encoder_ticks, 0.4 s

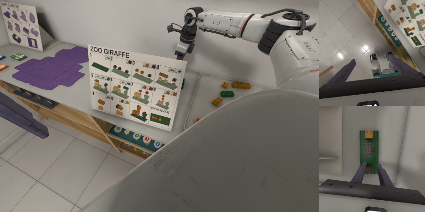R joints 93 64 -98 69 -83 77 -25, 544 -481 90, 15 8 -99, 49 -87 0, 42. L joints 121 39 -87 114 121 -100 78, 346 138 295, 0 0 -100, 0 -100 0, 128. Torso joints 337. Base. Head -37 52. Camera 130 -46 499, 49 -37 -78, -60 -80 0
3107,2772,933,2835,1105,2919,1764,42,3422,2495,1053,3340,3427,911,2931,128,337,0,0,2048,1625,2636

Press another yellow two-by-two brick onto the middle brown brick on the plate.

3123,2907,936,2902,1076,2971,1770,45,3422,2495,1053,3340,3426,911,2931,128,337,0,0,2048,1626,2636
